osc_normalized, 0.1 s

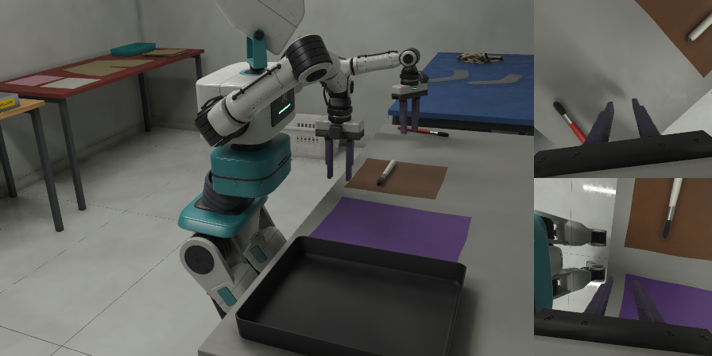R 309 0 72, 0 0 -100, 100 -7 0, 44. L 447 526 60, 5 -4 -100, -66 -75 0, 40. Base. Camera 638 -1414 661, -34 86 -38, 94 35 -4

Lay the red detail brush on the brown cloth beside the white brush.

[0.000, 0.000, 0.000, 0.000, 0.000, 0.000, 0.31, 0.015, 0.151, -0.002, -0.014, -0.007, 0.112, 0.37, 0.000, 0.000, 0.000]
